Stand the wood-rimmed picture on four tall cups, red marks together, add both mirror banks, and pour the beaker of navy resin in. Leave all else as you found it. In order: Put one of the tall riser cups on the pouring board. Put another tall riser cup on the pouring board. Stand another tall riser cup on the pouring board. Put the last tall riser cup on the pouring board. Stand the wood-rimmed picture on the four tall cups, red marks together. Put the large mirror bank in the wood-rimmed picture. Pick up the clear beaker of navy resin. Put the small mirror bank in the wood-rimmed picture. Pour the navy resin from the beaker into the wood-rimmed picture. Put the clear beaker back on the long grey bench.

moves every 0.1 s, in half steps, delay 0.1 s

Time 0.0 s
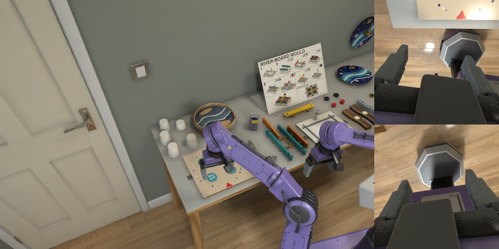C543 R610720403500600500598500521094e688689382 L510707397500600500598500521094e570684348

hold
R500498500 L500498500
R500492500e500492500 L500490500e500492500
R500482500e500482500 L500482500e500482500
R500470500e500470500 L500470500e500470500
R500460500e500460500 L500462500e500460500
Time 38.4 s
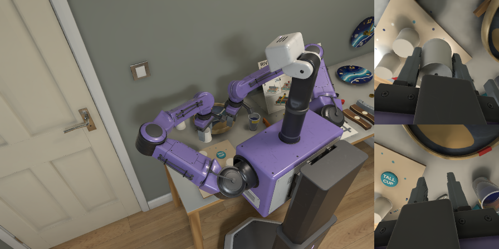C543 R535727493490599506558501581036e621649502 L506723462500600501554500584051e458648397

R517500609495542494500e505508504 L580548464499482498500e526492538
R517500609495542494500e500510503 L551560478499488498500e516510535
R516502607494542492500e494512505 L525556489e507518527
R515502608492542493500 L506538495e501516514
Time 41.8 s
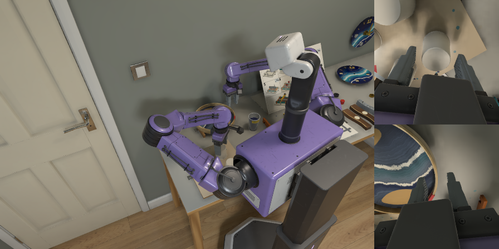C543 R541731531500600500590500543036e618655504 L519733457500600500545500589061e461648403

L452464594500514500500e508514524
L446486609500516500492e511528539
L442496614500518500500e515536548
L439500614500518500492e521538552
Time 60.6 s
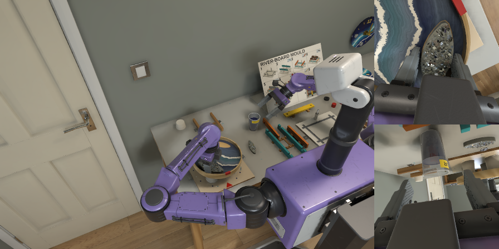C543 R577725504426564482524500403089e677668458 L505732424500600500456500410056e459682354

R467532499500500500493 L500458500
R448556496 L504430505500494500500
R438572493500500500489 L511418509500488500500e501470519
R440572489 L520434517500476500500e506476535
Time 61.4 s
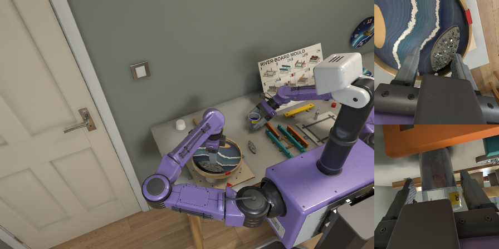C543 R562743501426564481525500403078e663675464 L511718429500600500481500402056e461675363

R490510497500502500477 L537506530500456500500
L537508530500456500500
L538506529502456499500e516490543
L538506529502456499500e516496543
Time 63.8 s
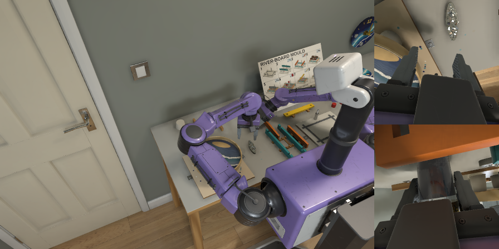C543 R561745501425564482524500403058e662675464 L551726461500600500599500488062e491661404

L538516529502456499500
L536526528502458499500
L533538528503462500500e538512524
L521548519501474502500e524524519
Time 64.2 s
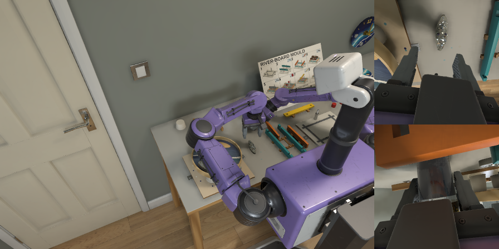C543 R561745501425564482524500403058e662675464 L558730466500600500599500514062e499661408

L511552509
L501536502
hold
L500504500
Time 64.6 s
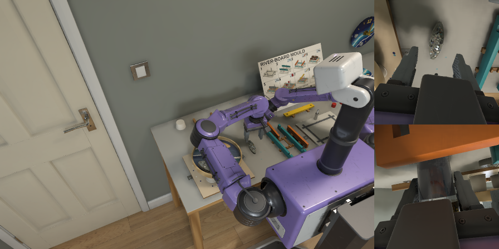C543 R561745501426564482524500403058e662675464 L559737467499600500598501519062e500664410

hold
hold
L499516498500506500500
L499534498499510498486
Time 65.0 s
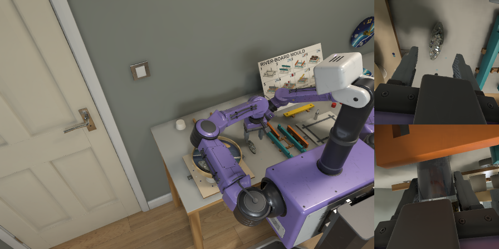C543 R561745501426564482524500403058e662675464 L559737467499600500598501518062e500665410

L497558500499510498500
L498570501e500542507
L500566500e503540508
L500552500e500530503
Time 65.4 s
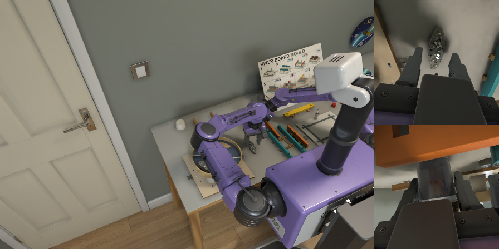C543 R561745501426564482524500403058e662675464 L559748467500600499599500514048e501671412

L500530500e502518503
L500512500503500500497
L499502498502500499497
L499500498500500500500
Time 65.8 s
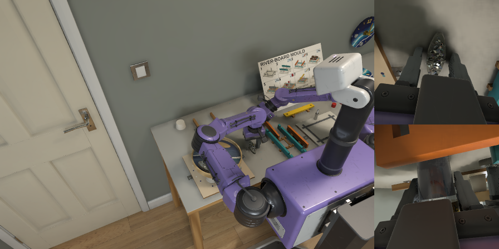C543 R561745501426564482524500403058e662675464 L559752467500600500599500514045e500673412

hold
L500500500500500500478
hold
hold
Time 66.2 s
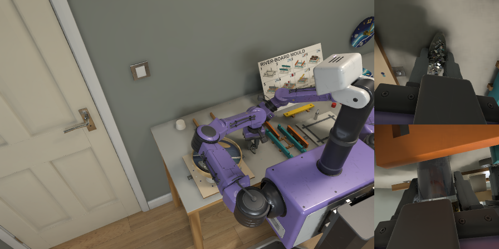C543 R561745501426564482524500403058e662675464 L559752467500600500599500514029e500673412

hold
L500500500500500500493
L500500500500500500504
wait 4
L500482500
L500460500
L500426500e494462492
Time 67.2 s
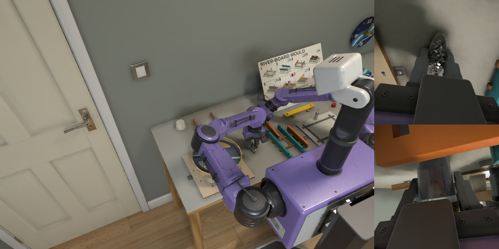C543 R561745501426564482524500403058e662675464 L559750467500600500599500514029e500671412

L499402498e495450489
L488390497500492500500e489440481
L475392493498480501500e484438475
L460414490498470501500e476448471
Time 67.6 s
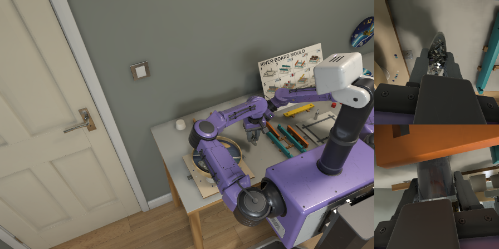C543 R561745501425564482524500403058e662675464 L557732467500600501598500519029e498662408

L451442487498462501500e470460470
L445468486500458500500
L443482487500458500500
L443490487500458500500
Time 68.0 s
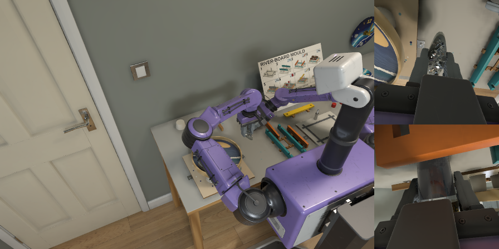C543 R561745501426564482524500403058e662675464 L548724464500600501591500542029e492655403

L443494487500458500500
L443498487500456500500e468490469
L442500485500458500500e469494471
L443500487500458500500e470494470
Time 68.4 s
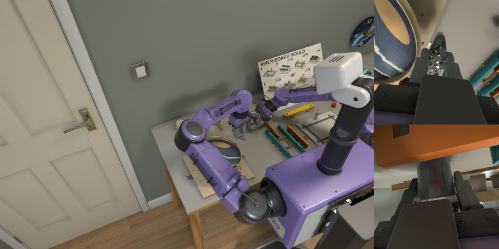C543 R561745501426564482524500403058e662675464 L538723462500600501577500564029e487653397

L443500487500458500500e475490469
L443500487500456500500e475492469
L443500487498458501500
L445500486498458501500
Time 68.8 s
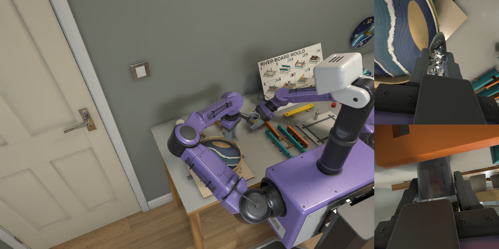C543 R561745501426564482524500403058e662675464 L528723460500600501557499582029e482651391

L448500486500460500500
L457498489500466500500
L467500492500476500500
L479500495
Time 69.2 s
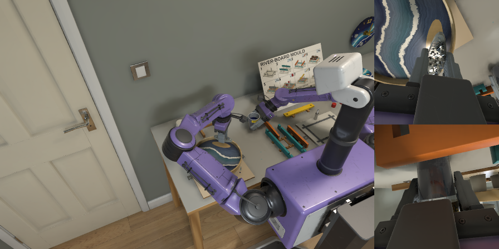C543 R561745501426564482524500403058e662675464 L520723458500600500539500592029e479650387

L492500499500494500500
hold
hold
hold
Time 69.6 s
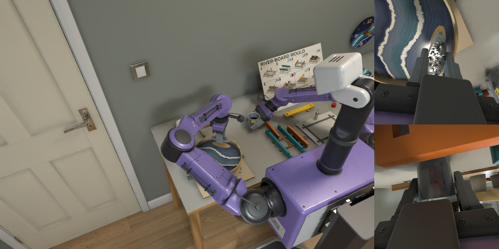C543 R561745501426564482524500403058e662675464 L519723458500600500536500593029e479649386

R500484500 L503514500500506500500e496514505
R500462500 L503528500500510500500
R500426500 L503536500500510500500
R502402499e516454491 L503532500500508500500
R500386497e518448487 L503528500
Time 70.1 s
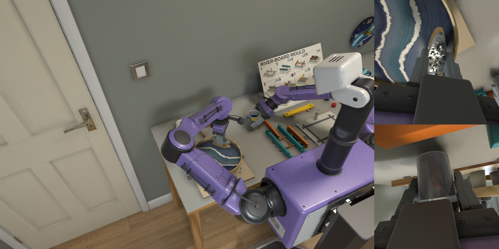C543 R561737501425564482524500403058e664670463 L519728458500600500541500591029e478653388

R502386499e515452487 L502524499
R502404499 L500516500
R500428500 L500508500500500500510
R499460498 L500502500500500500506
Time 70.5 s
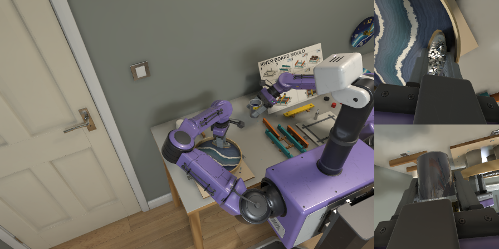C543 R561718501426564482524500403058e666662461 L519732458500600500542500591031e478654389

R499482498
hold
hold
hold
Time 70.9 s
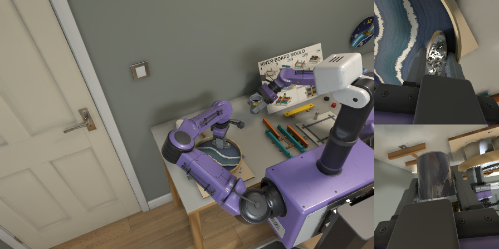C543 R561715501426564482524500403058e666661460 L519732458500600500542500591035e478654389

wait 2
R485498486504496502500 L500478500
R466498470507494502500 L499454498
R441496446514488505500 L495422489e497470475
R422496428516486505500 L486406473e488468459
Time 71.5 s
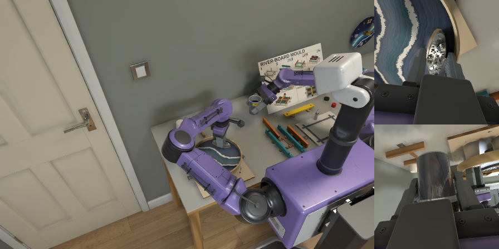C543 R557715498425564482526503404058e664660461 L519727458500600500542500591035e478651387

R409494413519484506500 L467420445
R404494409520482507500e450486507 L447446415
R402494410520482507500e442486505 L435468394
R402494410520482507500e438486503 L430476388
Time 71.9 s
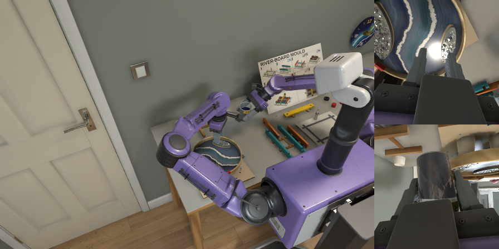C543 R541714484425563481535515408058e656657462 L513714448500600501542500591035e471648372

R402496410520484507500e428482500 L433478388
R404494409520482507500e423482497 L435480391
R404494409520482507500e417480491 L445484409
R403494412520482507500e412480485 L459488431
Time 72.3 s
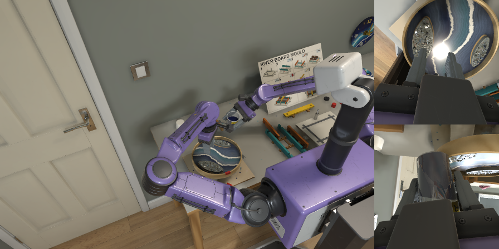C543 R524713468424562481544528415058e642654461 L501710429500600501542499591035e464654350

R405496414520484507500e409482480 L478494459
R407496417520484507500 L490498483
R424496429518486507500
R444496447512490506500
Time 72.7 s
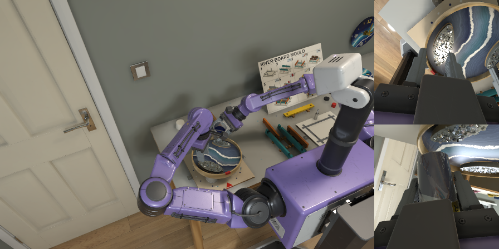C543 R507713452424562480552540424058e627651457 L497709422500600500542500591035e463657345

R469496471
R486496488
hold
hold
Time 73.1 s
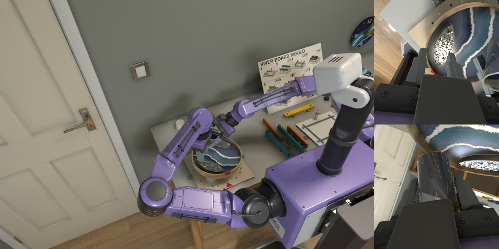C543 R501712447423561480553543427058e623651456 L497709422500600500542500591035e463657345

hold
R500500500507496502500 L486500491500494500500
R497500500512490506500 L467500482500486500500
R496502501520484510500 L443500470502474499500
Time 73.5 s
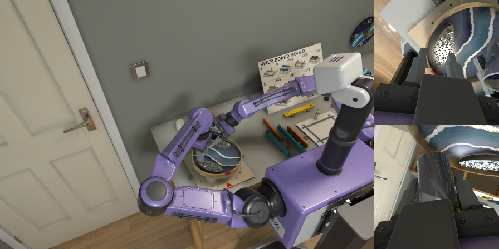C543 R501713447423561481554545429058e623651456 L496709421500600500540500592035e462658343

R493504500525480514500 L423500459500464500500
R492506499529476516500 L413500449500458500500
R492504499531476519500 L410500442500456500500
R492502499533476518500 L414500437500456500500
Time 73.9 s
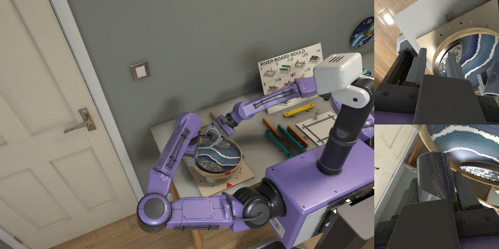C543 R500713447421557480557560444058e623656458 L482709414500600501520499598035e461669331

R493502498533476518500 L416500433498456501500
R494500495529478516500 L420500427498456501500e513584443
R495502496526482516500 L423500422498454501500e521574447
R498500497526484516500 L427500417498454501500e527560443
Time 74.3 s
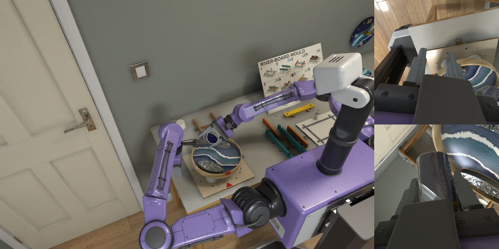C543 R498714447418553479557575465058e624661460 L468709402501600501493499600035e464684321

R498498497526484516500 L434500417498456501500e531542440
R499498496526484516500 L447500427498464501500e528522447
R499498496525484514500 L461500444497474502500
R499498496527484513500 L476498468497484502500
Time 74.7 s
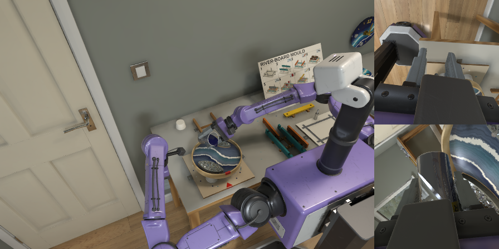C543 R498714446415548479552584484058e626665462 L457710388501600501469499595035e468690312

R499496496528484514500
R499496496526484516500
R501498494526484516500e510530507
R501498494526486516500
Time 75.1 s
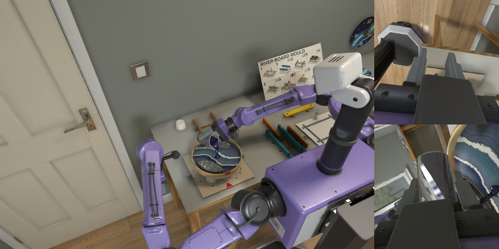C543 R498713445413544478545589503058e627669463 L455709385500600500464500593035e469690311

R500498493528486514500e509528506
R501498494528486514500
R502498493528486514500
R504498495528488514500
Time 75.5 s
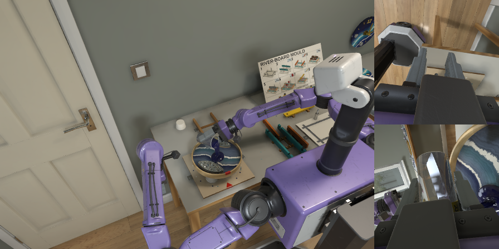C543 R498713444411540477536591522058e628674464 L455709385500600500464500593035e469690311

R504494492528488514500
R504494492528488514500
R504492492528488514500
R502492493529488516500
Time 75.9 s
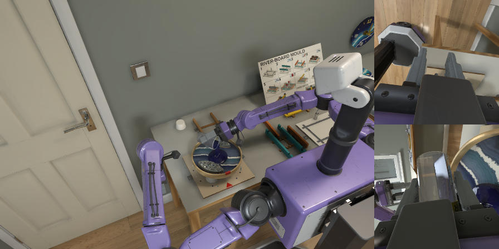C543 R498712443410536477525588540058e630676464 L455709385500600500464500593035e469690311

R504492492532488516500
R506492491533486518500
R507492490536486518500
R507492492537486517500
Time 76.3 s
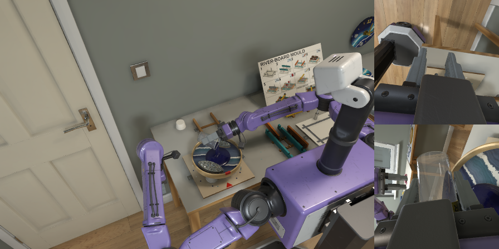C543 R499711441408531476512580558057e632679465 L455709385500600500464500593035e469690311

R507492492539488519500
R509492491539488519500e513512501
R509494491537488517500e511514502
R507494492531490515500e510518500
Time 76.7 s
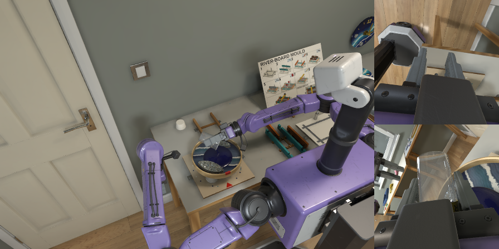C543 R500710440407526476499565576057e634681465 L455709385500600500464500593035e469690311

R504496495523494511500e506512501
R503498498
hold
hold
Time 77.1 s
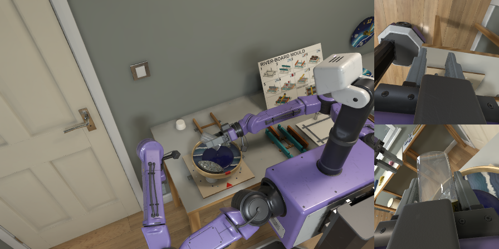C543 R501709439406524476492554584057e635682465 L455709385500600500464500593035e469690311

hold
hold
hold
R498500501495502496500
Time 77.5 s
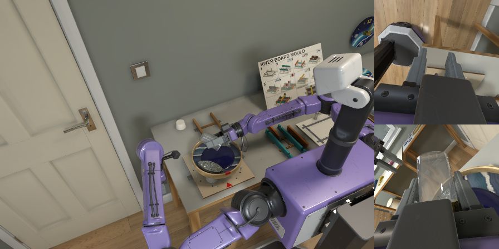C543 R501709439406524476492554584057e635682465 L455709385500600500464500593035e469690311

R497502502488504494500
R495504504476506488500
R493506508467510485500
R494506509460512482500
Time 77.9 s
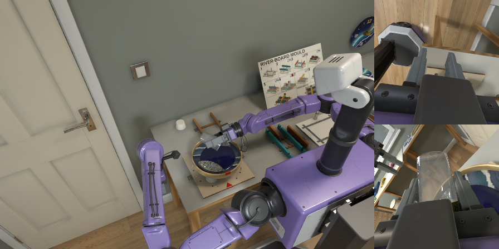C543 R500709439407526476497562578057e633682465 L455709385500600500464500593035e469690311

R493506510460514482500
R493508508459514481500
R493508510460514480500
R494508509460514480500
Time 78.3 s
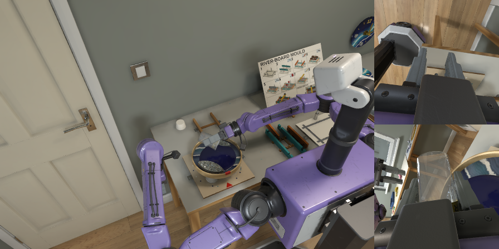C543 R499711441408531477511579560057e631678465 L455709385500600500464500593035e469690311

R495510511460516480500
R495508511460516480500
R497508510460518480500
R497506510460518480500
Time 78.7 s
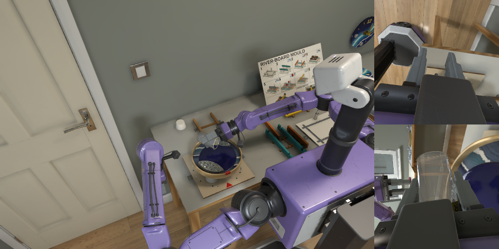C543 R498712443410537477527589537057e629675464 L455709385500600500464500593035e469690311

R497504510463518480500e489478495
R499502508463518480500
R500502507463520480500
R501502509462520478500
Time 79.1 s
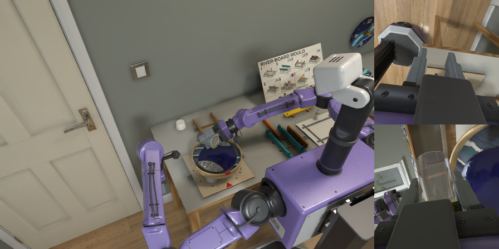C543 R498713444412542477541591512057e627670463 L455709385500600500464500593035e469690311

R501502509463522480500
R503502508463522480500
R504502505463522480500
R505500506463522480500
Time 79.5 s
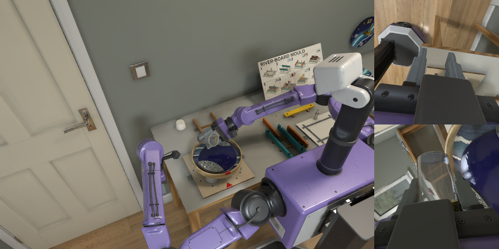C543 R498714446415548478552584485057e625665461 L455709385500600500464500593035e469690311

R506500505463524480500
R508498504466524480500
R508496501466524480500
R510496503466526480500
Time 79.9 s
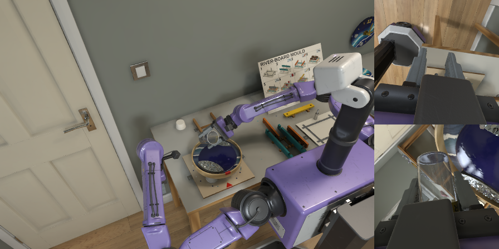C543 R499714447418554479557571459057e624658459 L455709386500600500464500593035e469690311

R510494503466526480500e496470488
R515494507466526480500
R524496512467526482500
R546498536468526484500
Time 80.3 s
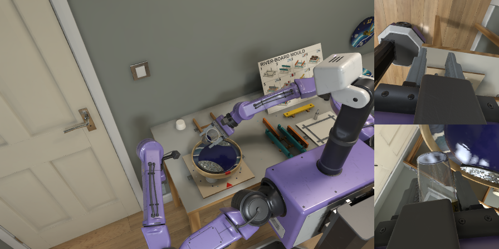C543 R501713448422559480556553437057e624653457 L455709385500600500464500593035e469690311

R570500558471526487500
R589500581473524490500
R598502587476520491500
R602504592479518491500e594524520
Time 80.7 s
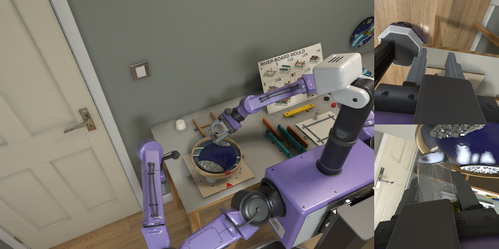C543 R513713458423561481548536420057e636652460 L455709385500600500464500593035e469690311

R601506590480516493500e591528515
R602506592480516493500e586526509
R600504593480518493500e578522502
R600504593480518493500
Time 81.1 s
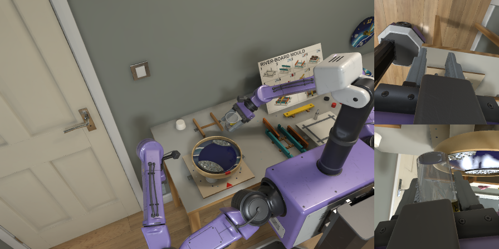C543 R531713474424563481541523412057e652657462 L455709385500600500464500593035e469690311

R599504591480518493500
R601508590480518493500
R598514590480518493500
R588534579482514493500e537534500
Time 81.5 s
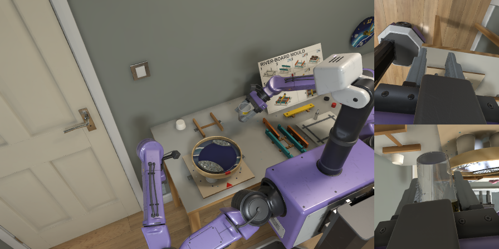C543 R549714490425563482531510405057e663660461 L455709385500600500464500593035e469690311

R572558564485512493500e524542505
R546584543490508497500
R524598522
R508592507
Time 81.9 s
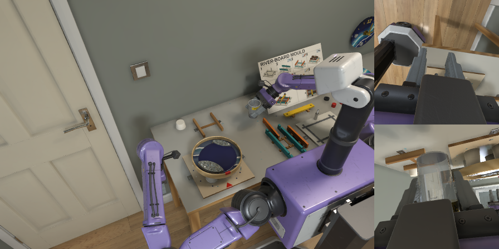C543 R560725501425564481525501403057e665668462 L455709386500600500464500593035e469690311

R501574502
R500544500
hold
hold
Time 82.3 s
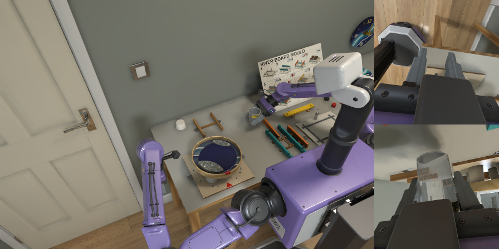C543 R561737501425564482525501403057e664672463 L455709386500600500464500593035e469690311

hold
hold
hold
hold
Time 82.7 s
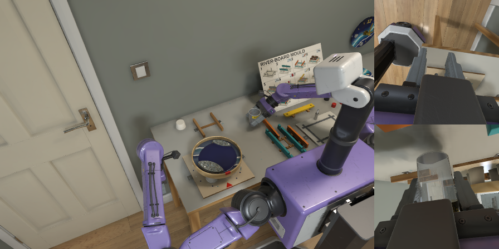C543 R561737501425564482524501403057e664672463 L455709385500600500464500593035e469690311

R499512498
R499524498
R499532498
R500530500
